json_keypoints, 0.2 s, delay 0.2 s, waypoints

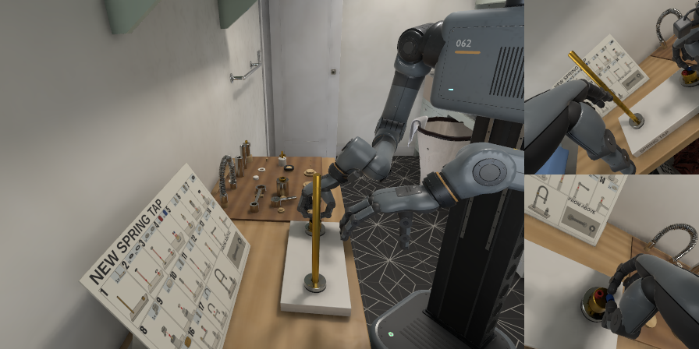R 474 -209 64, 12 11 -99, 66 -75 -1, 3, tips 17 31 108, 25 57 109, 6 44 68, -13 41 61. L 540 46 185, 19 -18 -97, -68 69 -26, 96, tips 17 13 122, 29 -106 123, 6 -107 125, -18 -107 121. Base. Camera 983 374 570, -46 -78 -42, -85 53 -6
{"right": {"points": [459.7, -222.4, 182.4, 466.2, -200.3, 64.0, 481.4, -217.8, 63.9], "thumb": [17.3, 30.9, 107.5], "index": [24.9, 57.3, 109.4], "middle": [5.6, 43.9, 68.5], "ring": [-13.3, 41.2, 61.0]}, "left": {"points": [518.1, 68.2, 300.5, 501.1, 86.0, 169.5, 579.9, 6.5, 199.8], "thumb": [16.9, 12.7, 121.9], "index": [29.1, -106.0, 123.5], "middle": [5.6, -106.9, 124.6], "ring": [-18.0, -107.0, 121.0]}, "base": [0.0, 0.0, 0.000]}

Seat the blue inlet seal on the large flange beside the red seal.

{"right": {"points": [460.0, -222.8, 182.1, 467.2, -201.8, 63.8, 480.6, -216.6, 63.6], "thumb": [17.3, 34.3, 106.4], "index": [24.9, 55.4, 108.6], "middle": [5.6, 43.9, 68.0], "ring": [-13.2, 40.7, 60.2]}, "left": {"points": [518.6, 67.9, 300.2, 501.6, 85.6, 169.2, 580.5, 6.2, 199.5]}, "base": [0.5, 0.0, 0.000]}
